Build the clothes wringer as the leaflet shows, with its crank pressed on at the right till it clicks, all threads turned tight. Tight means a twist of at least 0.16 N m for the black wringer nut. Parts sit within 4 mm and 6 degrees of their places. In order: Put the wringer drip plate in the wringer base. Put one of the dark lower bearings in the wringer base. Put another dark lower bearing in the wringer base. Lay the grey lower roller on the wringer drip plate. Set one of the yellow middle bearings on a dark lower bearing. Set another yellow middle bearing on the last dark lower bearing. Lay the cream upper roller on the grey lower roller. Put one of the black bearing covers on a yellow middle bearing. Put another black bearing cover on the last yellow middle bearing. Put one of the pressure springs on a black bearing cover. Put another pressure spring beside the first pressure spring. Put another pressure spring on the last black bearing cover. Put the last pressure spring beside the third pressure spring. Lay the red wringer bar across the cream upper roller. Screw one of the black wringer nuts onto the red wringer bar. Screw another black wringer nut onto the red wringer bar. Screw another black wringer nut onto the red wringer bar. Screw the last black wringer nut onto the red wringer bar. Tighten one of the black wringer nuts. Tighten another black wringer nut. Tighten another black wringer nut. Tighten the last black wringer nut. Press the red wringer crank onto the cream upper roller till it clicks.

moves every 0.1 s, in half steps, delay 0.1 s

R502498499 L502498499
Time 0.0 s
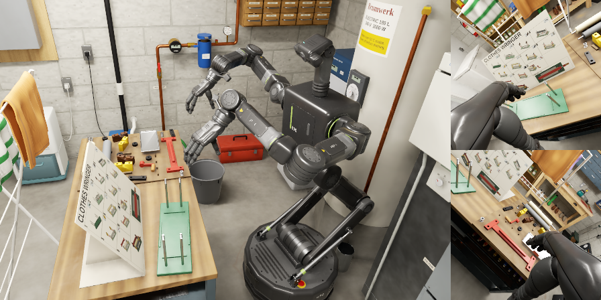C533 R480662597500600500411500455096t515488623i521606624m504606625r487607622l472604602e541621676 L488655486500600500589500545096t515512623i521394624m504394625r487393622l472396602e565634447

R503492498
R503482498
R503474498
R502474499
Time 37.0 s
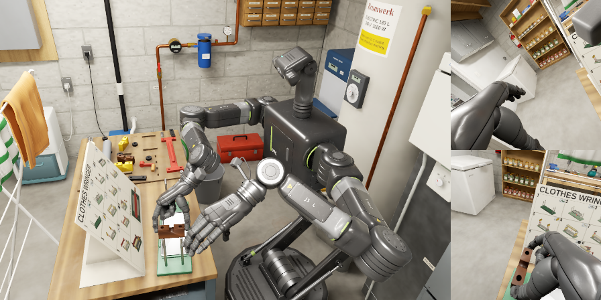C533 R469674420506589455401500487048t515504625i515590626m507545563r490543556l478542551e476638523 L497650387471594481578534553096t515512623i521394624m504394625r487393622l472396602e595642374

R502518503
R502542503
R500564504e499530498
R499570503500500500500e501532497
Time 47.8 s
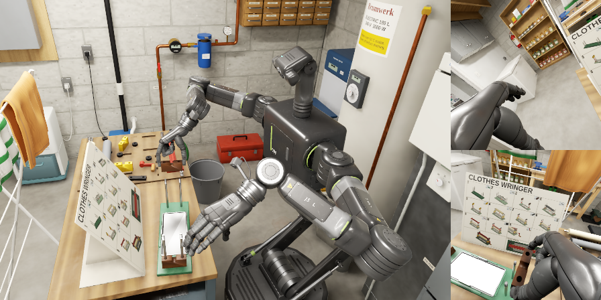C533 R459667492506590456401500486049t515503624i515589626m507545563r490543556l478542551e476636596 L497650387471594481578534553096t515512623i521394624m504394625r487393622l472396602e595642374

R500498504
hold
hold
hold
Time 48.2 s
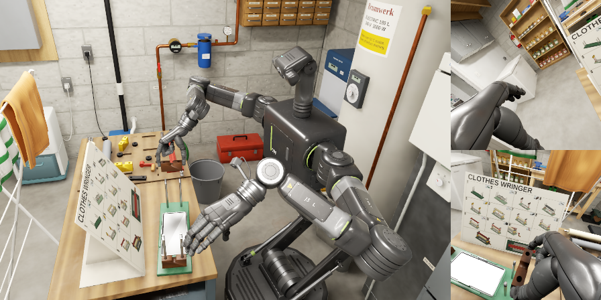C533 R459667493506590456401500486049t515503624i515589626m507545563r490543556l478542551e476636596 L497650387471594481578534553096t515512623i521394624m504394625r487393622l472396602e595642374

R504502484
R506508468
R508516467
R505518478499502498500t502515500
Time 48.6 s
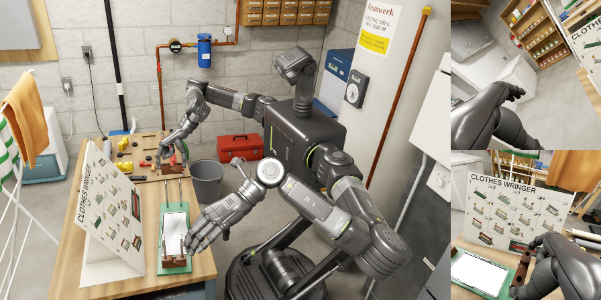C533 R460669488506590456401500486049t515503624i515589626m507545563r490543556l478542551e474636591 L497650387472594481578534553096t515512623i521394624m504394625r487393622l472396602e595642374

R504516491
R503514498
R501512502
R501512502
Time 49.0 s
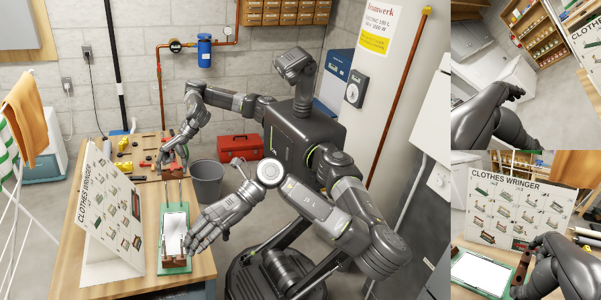C533 R460672486507589456401501487049t516503624i515589626m507545563r490543556l478542551e473638590 L497650387471594481578534553096t515512623i521394624m504394625r487393622l472396602e595642374

hold
hold
hold
R501520502
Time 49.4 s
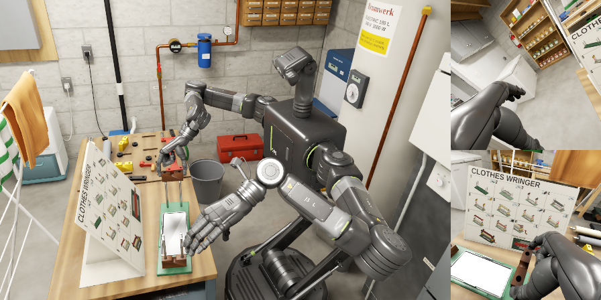C533 R460674486506589456401501487049t516503624i515589626m507545563r490543556l478542551e473639590 L497650387471594481578534553096t515512623i521394624m504394625r487393622l472396602e595642374

R501544502e500516500
R501564502
R501570502
R501576502
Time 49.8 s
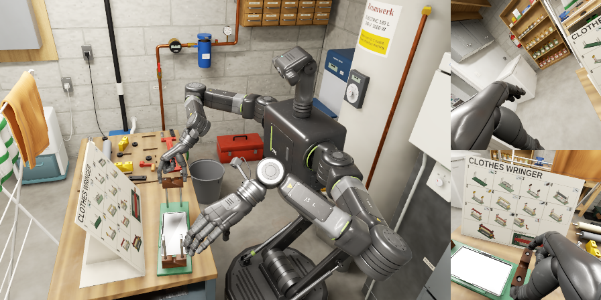C533 R460685486507589456401501487049t515503624i515589626m507545563r490543556l478542551e473644590 L497650387471594481578534553096t515512623i521394624m504394625r487393622l472396602e595642374

R503576501
R503574501e502536499
R501570502e502532496
R501556502e502526496
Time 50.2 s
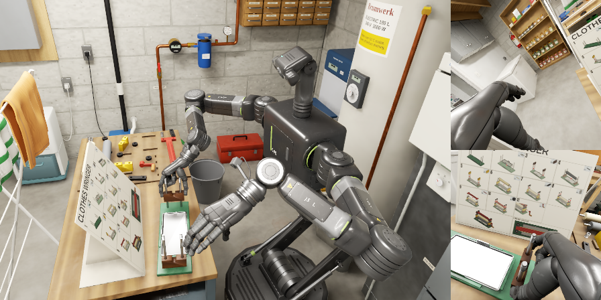C533 R460699486507589456401501487049t515503624i515589626m507545563r490543556l478542551e474650590 L497650387471594481578534553096t515512623i521394624m504394625r487393622l472396602e595642374

R501540502t501511501i500489500
R501518502t500504500i500496500
R501508502t500499500i500501500
Rt500499500i500501500
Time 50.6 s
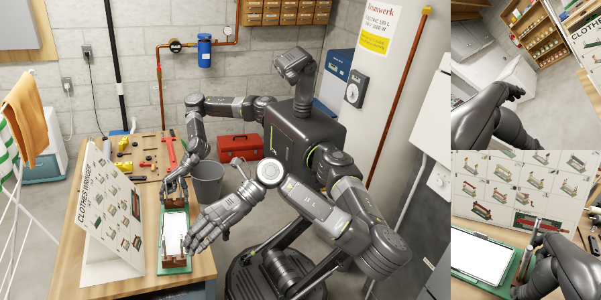C533 R460707486507589456401501487050t515502624i515589625m507545563r490543556l478542551e474655590 L497650387471594481578534553096t515512623i521394624m504394625r487393622l472396602e595642374

R501498502t500498500i500502500
Rt500498500i500502500
Rt500495500i500506500m500500502r500499501l500499501
Rt500495500i500507500m500499506r500499502
Rm500498507r500498506l501498505
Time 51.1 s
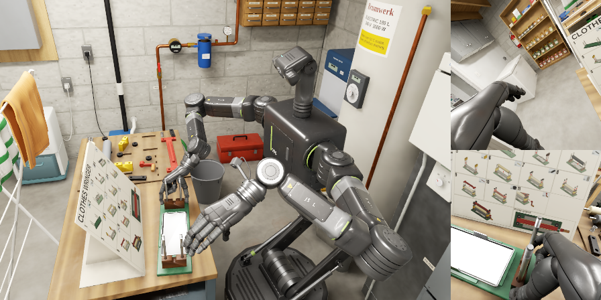C533 R460707486506589456401501487058t515497624i515595626m507545564r490542556l478541551e474655589 L497650387471594481578534553096t515512623i521394624m504394625r487393622l472396602e595642374

Rm500499507r500499504l501499504
R501486502m500500506r500497504l501499506
R501462502r500498503l500499504
R499434503r500499503l500499504
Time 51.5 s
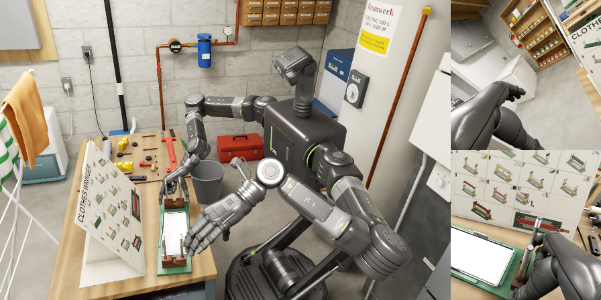C533 R460706486507589456401501487061t515495624i515598625m507543572r490540561l479540556e474655590 L497650387471594481578534553096t515512623i521394624m504394625r487393622l472396602e595642374

R499410505501500502500l500500502e497452507
R499396505r500501502e498442504
R498390504e499442505
R495406508m500500501e502454503
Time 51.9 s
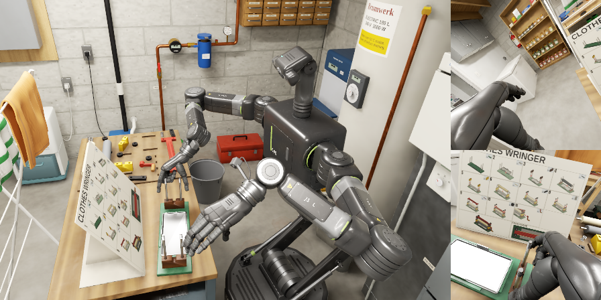C533 R459687487505590456401500487061t515495624i515598625m507544574r490540565l478539559e474643591 L497650387471594481578534553096t515512623i521394624m504394625r487393622l472396602e595642374

R490430511501500502500r500500501e504464507
R490458511e504480507
R495480508
hold
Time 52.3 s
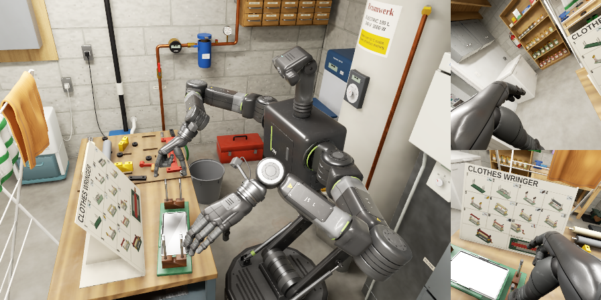C533 R458675488505590456401499487061t515495624i515598625m507544574r490540566l478539560e474638592 L497650387471594481578535553096t515512623i521394624m504394625r487393622l472396602e595642374

hold
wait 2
Rt500499500i501502500m499500504
Rt500497500i504504500m498505523
Rt500495499i507506499m498525542
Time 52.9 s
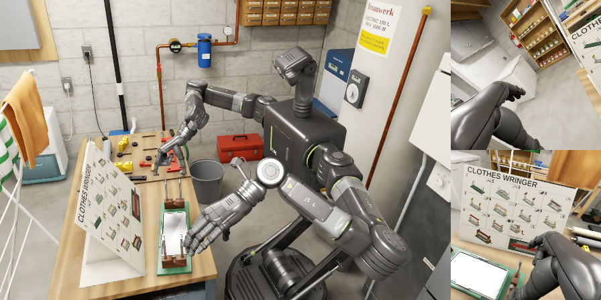C533 R458674488505590457401499487062t515494624i516600625m506543577r490540566l478539560e474638592 L497650387471594481578534553096t515512623i521394624m504394625r487393622l472396602e595642374

Rt500495499i507505499m501549543
Rt500496499m502557528
Rm500538508
Ri501500500m500520501
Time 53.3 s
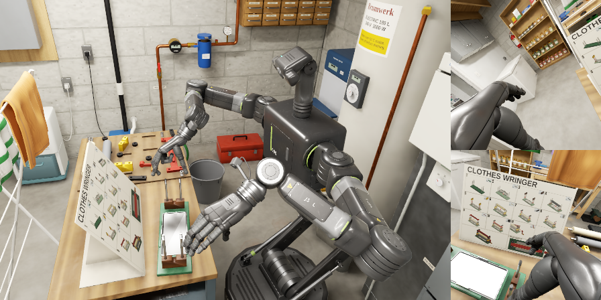C533 R458674488505590457401499487096t515488623i523606624m506599626r490540566l478539560e474638592 L497650387471594481578534553096t515512623i521394624m504394625r487393622l472396602e595642374

hold
R498498504t500502501i500497501m500495500
R484502517504500502500t500508501i500492501m500488500
R466508532507500503500t500511501i500489501
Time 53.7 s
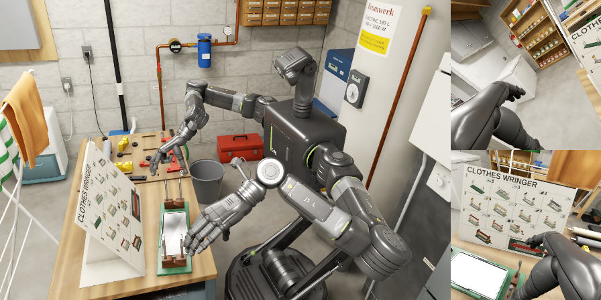C533 R456675489504590457401499487096t515490624i523602625m506599625r490540566l478539560e475638593 L497650387471594481578534553096t515512623i521394624m504394625r487393622l472396602e595642374

R447514551508500505500t500514501i500488500m500489500
R434516564510500508500i500489500m500488500
R424518572511500510500t500505499i500489500m500489500
R423518573511500510500t500503498i500496500m500495500e526504543
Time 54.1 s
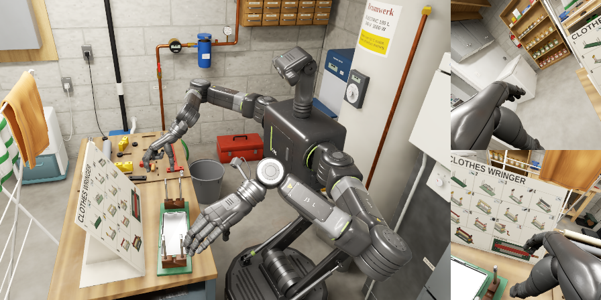C533 R445678499501593463401496487068t515504626i523589626m506586625r490540566l478539560e478640599 L497650387471594481578534552096t515512623i521394624m504394625r487393622l472396602e595642374

R423520573511498510500t500507499i500496500m500497500e525500537
R424518572512498512500t500501500i500499500
R423520573512500512500t500505500i500495499m500495499r500501499l500500499
R423520573511500510500i500498500m500499500r500501500l501500500
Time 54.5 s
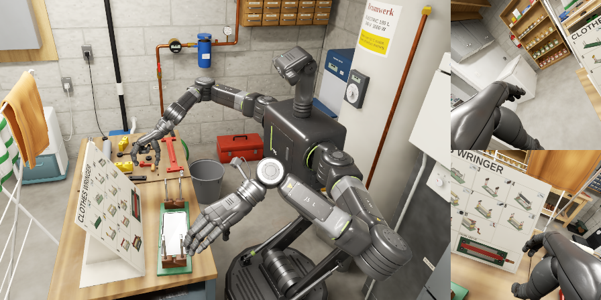C533 R429682515494595470402490485060t515508624i523584626m506582625r490540566l478539560e483641607 L497650387471594481578534553096t515512623i521394624m504394625r487393622l472396602e595642374

R423520573511500510500t500506500m500498500
R423518573510498513500t500501500m500502500r500500501
R423518573510498513500t500501500
R423520573512498512500e502500503
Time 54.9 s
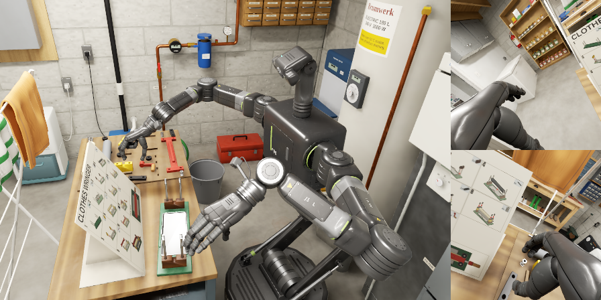C533 R412687530488597478403483483054t515512624i523582626m506581625r490540566l479539559e486643611 L497650387471594481578534552096t515512623i521394624m504394625r487393622l472396602e595642374

R423518570511498510500
R423518570510498513500
R424518572510498513500
R424520572510498513500
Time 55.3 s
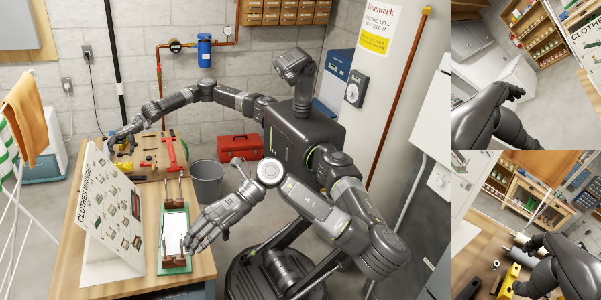C533 R395691545481597485405478480055t515512624i523582626m506582625r490540566l479539560e486644611 L497650387471594481578534552096t515512623i521394624m504394625r487393622l472396602e595642374

R427518568509498511500
R433518562509498511500e485504479
R445512552508498509500
R464506536507500507500
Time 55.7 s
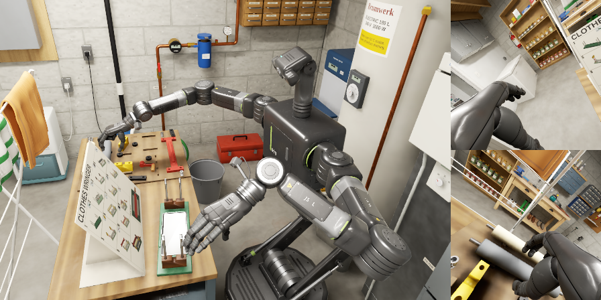C533 R380696559474596491407472476055t515512624i523582626m506582625r490540566l479539560e483646608 L496650387471594481578534552096t515512623i521394624m504394625r487393622l472396602e595642374

R482504520
hold
hold
hold
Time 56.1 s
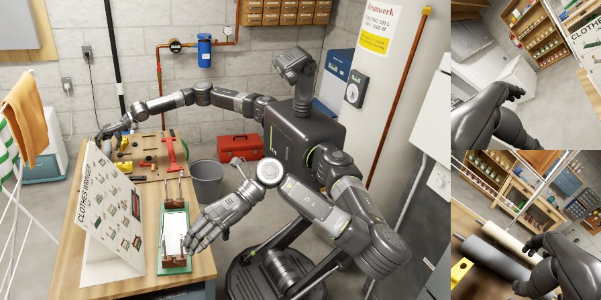C533 R376697562472596493407471476055t515512624i523582626m506582625r490540566l479539560e482646606 L497650387472594481578534552096t515512623i521394624m504394625r487393622l472396602e595642374

hold
hold
R503496498
hold
hold
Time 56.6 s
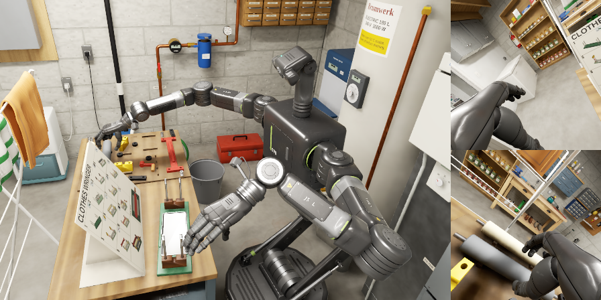C533 R376696562472596493407471476055t515512624i523582626m506582625r490540566l479539560e482646606 L497650387472594481578534552096t515512623i521394624m504394625r487393622l472396602e595642374

hold
R497514499
R492532498498498501500
R489542497
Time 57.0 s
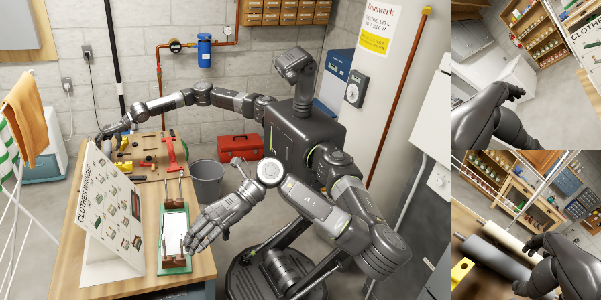C533 R375699562472596493407471476055t515512624i523582626m506582625r490540566l479539560e482647605 L497650387471594481578535552096t515512623i521394624m504394625r487393622l472396602e595642374

R488538500t500503500i500497500m500498500
R491532496t500505500i500495500m500496500
R493526497m500496500
R497514499t500504500i500495500m500495500
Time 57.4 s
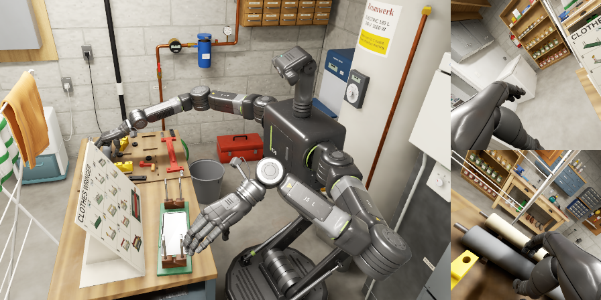C533 R373707561471595492408470475049t515515624i523579626m506579625r490540566l479539560e480651602 L496650387472594481578534552096t515512623i521394624m504394625r487393622l472396602e595642374

R498504501t500504500i500495500m500496500
Rt500504500i500495500m500496500
Rt500504500i500494500m500496501
R503498501t500504500i500494500m500496501
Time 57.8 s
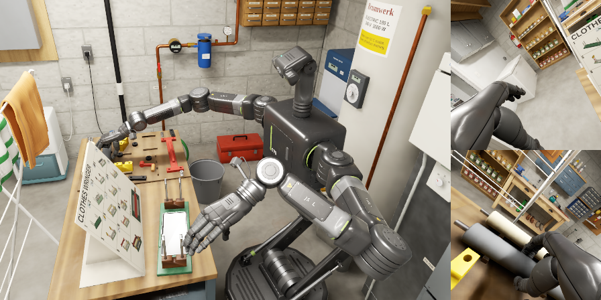C533 R372708561471595492408470475039t515520624i523573626m506574625r490540566l479539560e479652600 L497650387471594481578534552096t515512623i521394624m504394625r487393622l472396602e595642374

Rt500499500i500499500m500495500
Rt500501499i500497499m500499499
Rt501512498i499492498m500495498r500500499l500500499
Rt502523495i499487497m500490496r500500497l500500497
Rt502529492i498483496m500485495
Rr500500497
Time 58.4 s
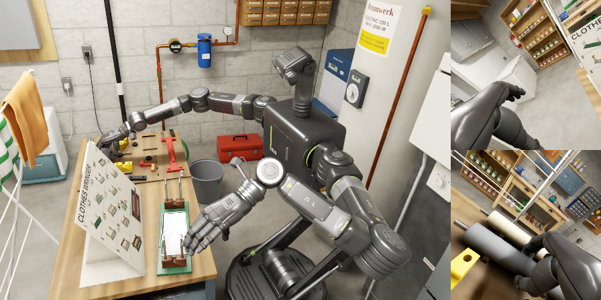C533 R372708561471595492408470475034t515522624i524571626m506572625r490540564l479539558e479652600 L497650387472594481578534552096t515512623i521394624m504394625r487393622l472396602e595642374

R503484501r500500497l500500498
R504460500l501500498
R511430491500500500500r500500497l501501498
R520402476500500500500t503529491r500500497l500501498e509456518
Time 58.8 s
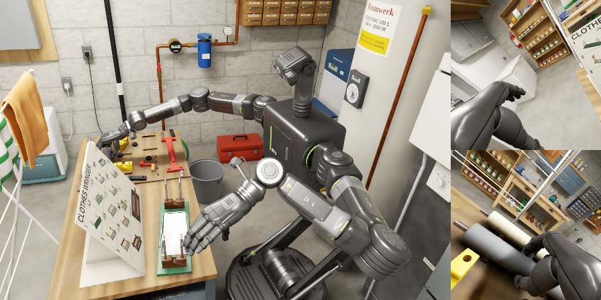C533 R372707561472596492408471475034t515522625i523570626m506570625r491540561l479540556e479651601 L496650387472594481578534552096t515512623i521394624m504394625r487393622l472396602e595642374

R530388465501502497500
R533384461r499501497l500500498
R533386459501500497500
R534390460501500497500l500501498
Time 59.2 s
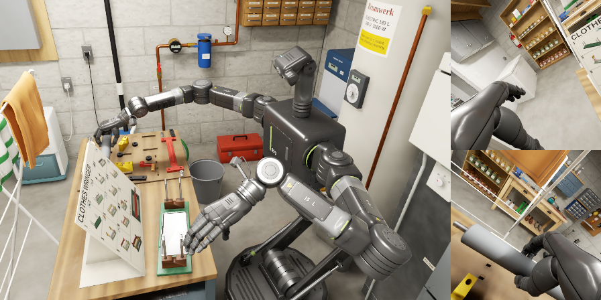C533 R378683555473596493407472476034t515522625i523570626m506570625r490541558l479540553e481641605 L497650387471594481578535552096t515512623i521394624m504394625r487393622l472396602e595642374

R535396462501502497500
R534404463501502497500r500501499e497458490
R530426465501500497500
R528448469501500497500
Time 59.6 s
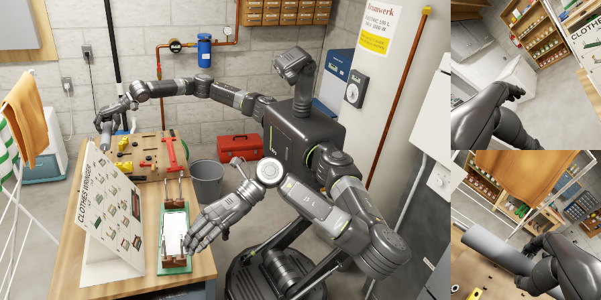C533 R384664547475597494406474477034t515522625i523570626m506570625r490541556l478541551e481633604 L497650387472594481578534552096t515512623i521394624m504394625r487393622l472396602e595642374

R530474465r500502499
R541486452501502497500
R555494436501502495500
R567500422500502493500
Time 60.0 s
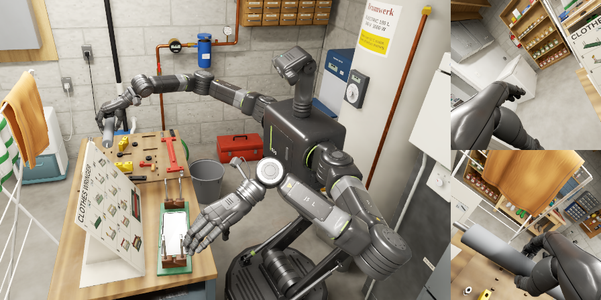C533 R390660540476597494406476477034t515522625i523570626m506570625r490543556l478541551e481632603 L496650387472594481578534552096t515512623i521394624m504394625r487393622l472396602e595642374

R573502413500502493500e486486473
R577506411503502493500e485482467
R575504412503502493500e482484462
R575506412502502492500e480484451
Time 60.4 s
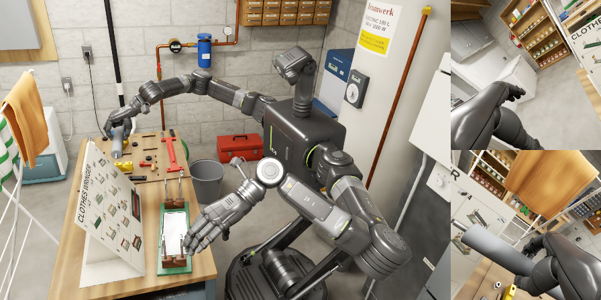C533 R404661523481598495404480479034t515522625i523570626m506570625r490543556l478541551e478630598 L497650387472594481578534552096t515512623i521394624m504394625r487393622l472396602e595642374

R575506412502504492500
R573502413500504493500
R575508415500502493500
R575506415500502493500e481484430
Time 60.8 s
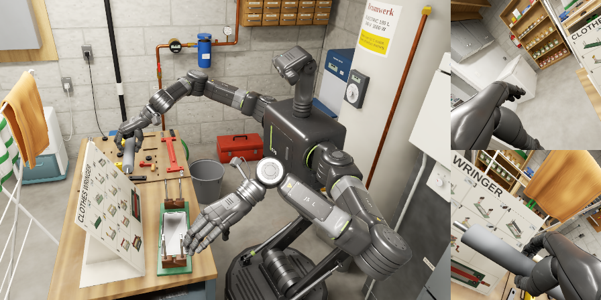C533 R420663505486599497403485481034t515522625i523570626m506570625r490543556l478541551e474627587 L497650387472594481578534553096t515512623i521394624m504394625r487393622l472396602e595642374

R576504414500502493500e484480423
R576504414501502495500e487484417
R575504415502502492500e489490413
R575504415502504492500e493492408
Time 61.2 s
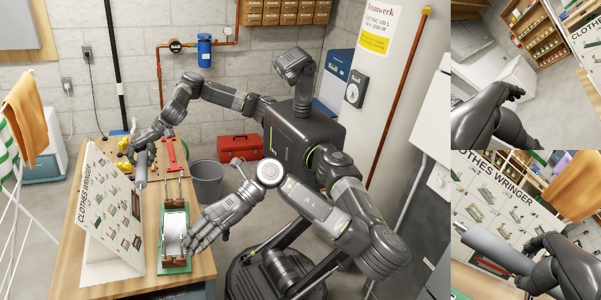C533 R435666487490599498402490482034t515522625i523570626m506570625r490543556l478541551e471624572 L497650387472594481578534553096t515512623i521394624m504394625r487393622l472396602e595642374

R573506416500504493500e499490407
R575506415500502493500e505492401
R571504417500502493500e510494405
R570506420500502493500i499485496m499488496e515496406
